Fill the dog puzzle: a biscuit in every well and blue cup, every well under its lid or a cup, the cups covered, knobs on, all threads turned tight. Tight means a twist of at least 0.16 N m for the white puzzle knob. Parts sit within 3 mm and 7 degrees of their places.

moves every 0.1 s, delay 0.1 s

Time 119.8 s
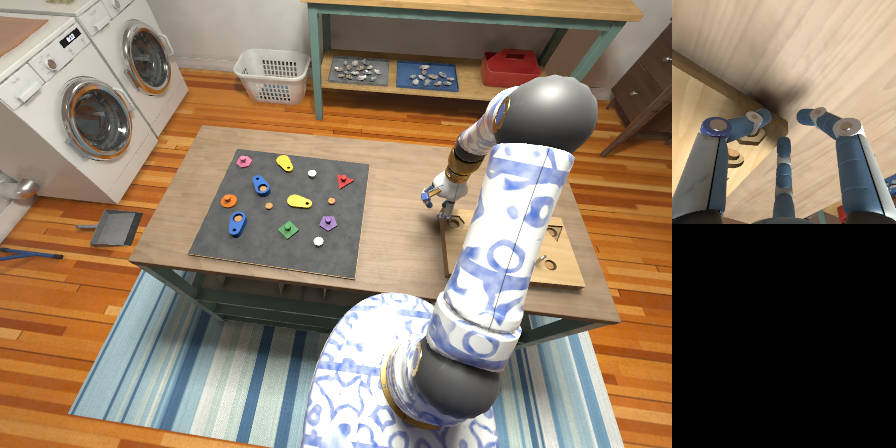C559 R572677372501600500498500600035t500474646i522513647m478513647e557556319

R446503511500498501500
R445503510
R445504510500499500500
R445504510500498500500
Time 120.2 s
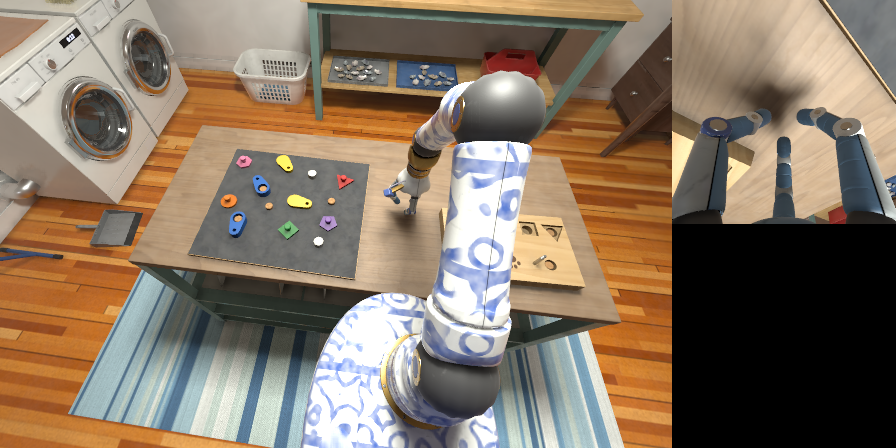C559 R548678377500600500496500600035t500475646i522513647m478513647e544557322

R445504510
R446503510500499501500
R446504510500499501500
R446504510501498501500
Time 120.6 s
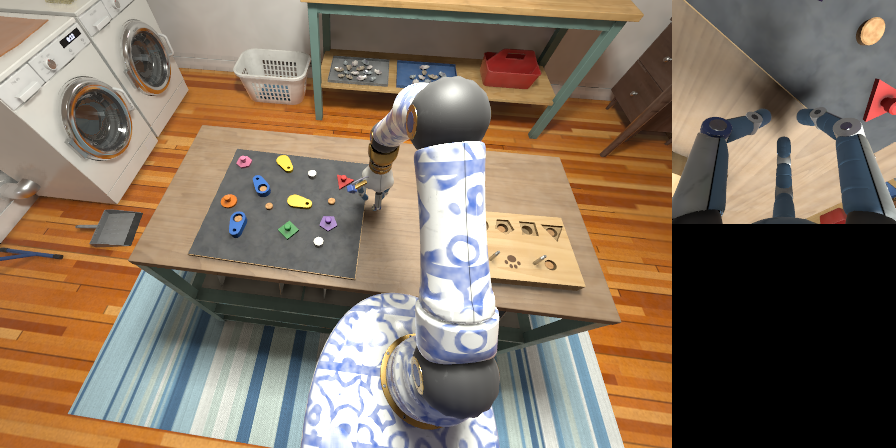C559 R527679381500600499494501600035t500474646i522513647m478513647e535559324

R446504510
R448503510500499500500
R455503509500499500500
R467503506
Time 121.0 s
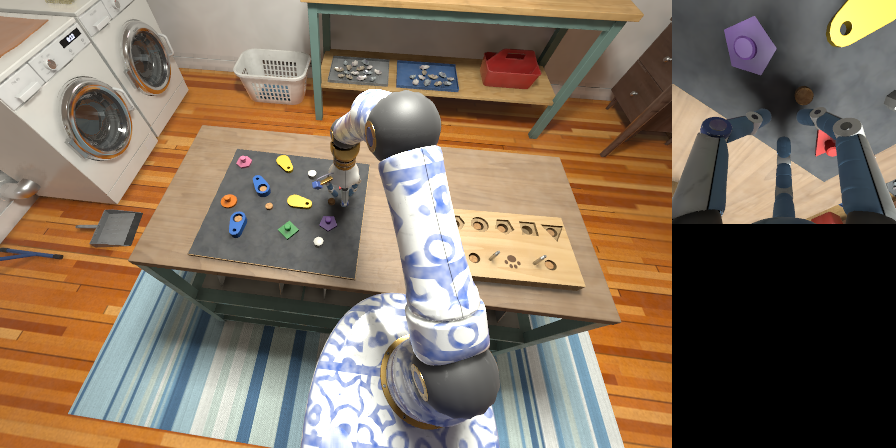C559 R503681386501600499492501600035t500474646i522513647m478513647e520567326

R483502503501499501500
R495501501
hold
R500501500500500500500
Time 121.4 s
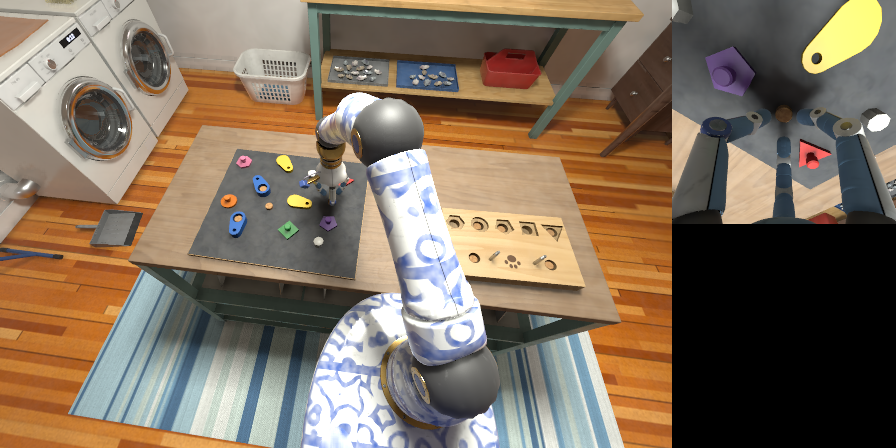C559 R498681387500600500491500600035t500474646i522513647m478513647e518568326

R500501500
hold
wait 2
R501506501
R501511501
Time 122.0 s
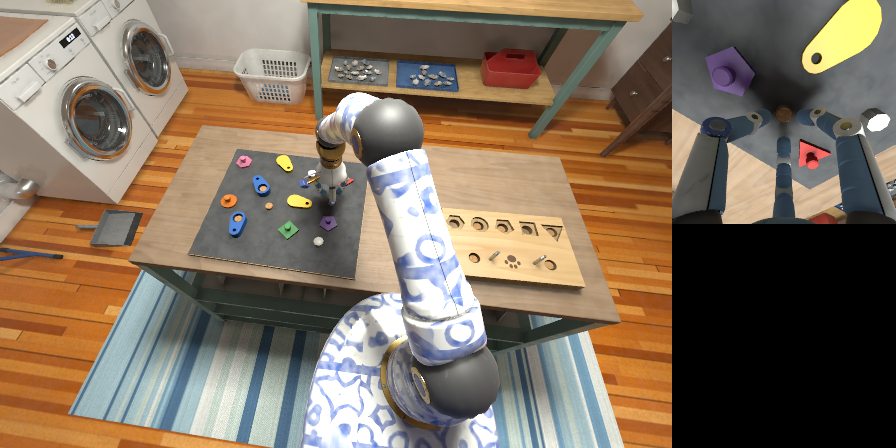C559 R498681387500600500491500600035t500474646i522513647m478513647e518569327

R500514501
R500514500
R500511500
R501508500
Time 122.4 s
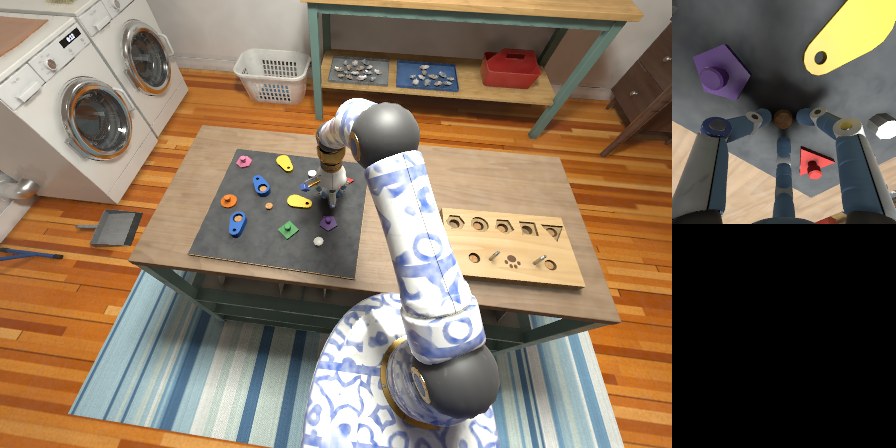C559 R498686387500600500491500600035t500474646i522513647m478513647e517571328

hold
R500502500
hold
hold
Rt500503500i497498500m503499500
